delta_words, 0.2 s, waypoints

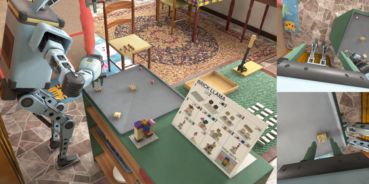R -263 978 1315, -7 98 18, -94 0 -35, 43. L -315 619 1688, 0 100 0, 54 0 -84, 110. Base. Camera 1036, 0 62 78, 100 0 0

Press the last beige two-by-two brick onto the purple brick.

R right 1 down 15 L right 0 B500500500
